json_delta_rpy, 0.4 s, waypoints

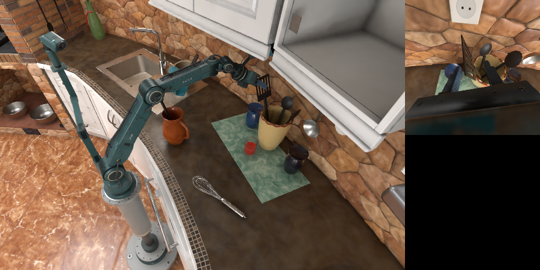R 699 -130 336, 75 -27 -60, -8 -94 33, 52. Camera -35 -649 921, 42 54 -73, 79 -62 0

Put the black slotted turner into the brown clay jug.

{"arm": {"position": {"x": 20.6, "y": -6.7, "z": -16.1}, "rotation": {"roll": -0.3, "pitch": -0.4, "yaw": 0.0}, "grip": 0.10}}
